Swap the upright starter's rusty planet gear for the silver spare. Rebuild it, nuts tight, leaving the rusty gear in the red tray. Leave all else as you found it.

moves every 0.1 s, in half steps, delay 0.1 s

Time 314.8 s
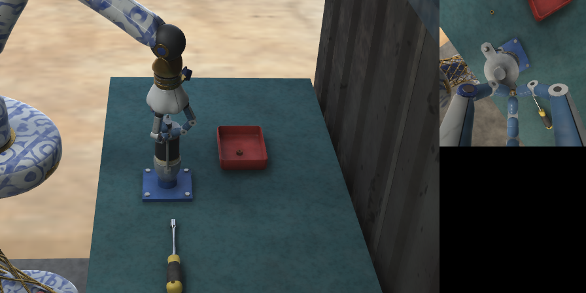C534 R483728595499599512567509427013t500486632i513508632m487508633e411633604

R500500500502392487500
R500498500500432492500
R500500500500474498500
R500500500
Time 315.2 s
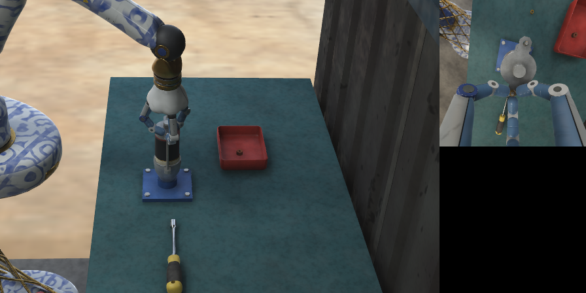C534 R483728595499599512598503481013t500486632i513508632m487508633e410633601

hold
Rt500502501i498499501m503498500
Rt500505501i496498501m504497500
R500500498500502500500t500505500i496497500m505497500
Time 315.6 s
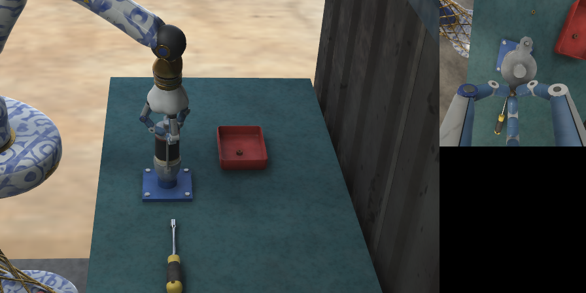C534 R483728595499599512598504482011t500487633i512507633m489507633e410633601

Rt500505500i495497500m502499500
R500500500500502500500t500500499i495497499m500500499
R500502500500502500500t500502498i498499498m503498497
R500502500500510502500t500504497i495497496m506496496
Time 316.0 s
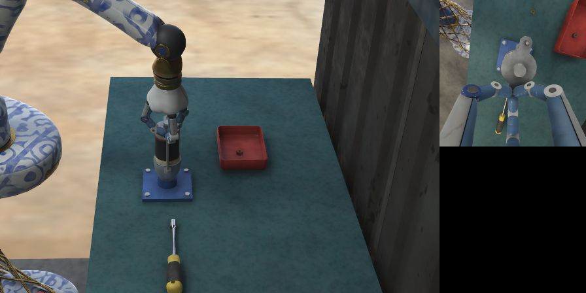C534 R483728595499599512598503481005t500490633i508505634m490506633e410633601

R500502500501548506500t500505497i495497496m507496496
R500502500500590510500i494496495
R500502500498610513500t500506497m508496495
R500502500499616515500t500506496i493495494
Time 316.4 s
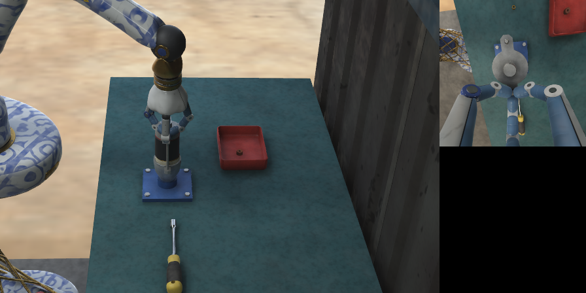C534 R483728595499599512579508440005t500490633i508505633m491505633e410633602

R500502500501616514500t500507496m509495494
R500502500501616514500t500507495i492494493m510495493
R500502500499618515500t500508495m511494493
R500502502499618515500t500508494i491493492m511494492
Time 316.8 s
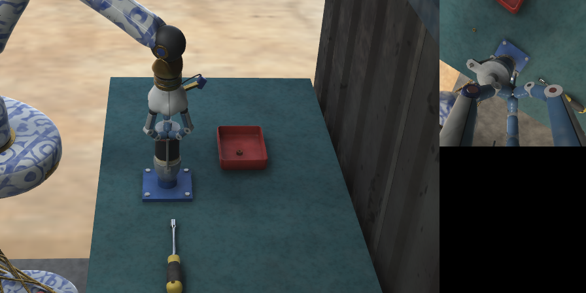C534 R483728595499599512504513401004t500490633i508505632m491505633e411633606

R500502502499620515500t500509494i490493492m512494491
R500502502499618515500
R500502502499618516500
R500502502501618516500
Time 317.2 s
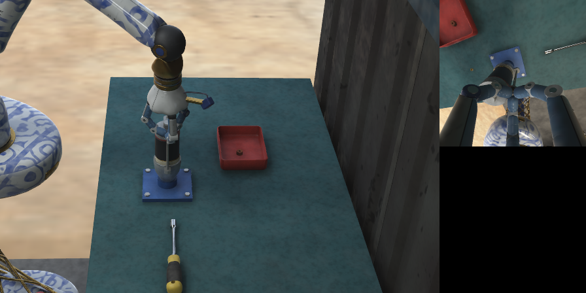C534 R483728595499599512433508426004t500490633i508506632m491505633e412634610

R498502502499616515500
R498502502499610515500
R498502502500570508500
hold
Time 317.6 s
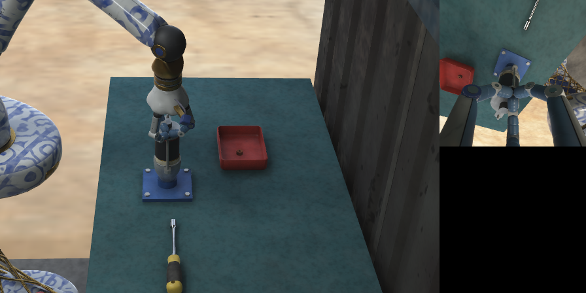C534 R483728595499599512400498509004t500491633i508506633m491506634e414634614

R500502502500504502500
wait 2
Rt500506496i492494493m509495493
R498502502500498500500t500502499i497498498m503498498
Rt500499500i501500500m499500500
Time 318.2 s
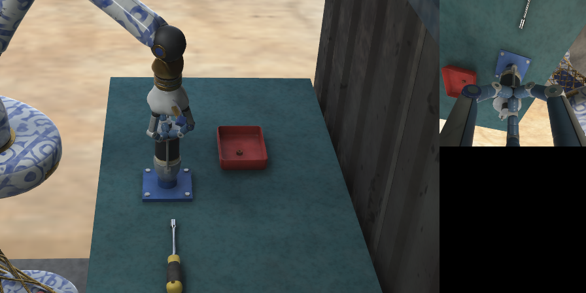C534 R483728595499599512401497514004t500491633i508506633m491506634e414634614

R498500502t500498500i501501500m499501500
R500488502t500498500i502501500m498502500
R501474506500496500500t500497500i503502500m497502500
R501462526499476496500t500494500i505503500m494503500
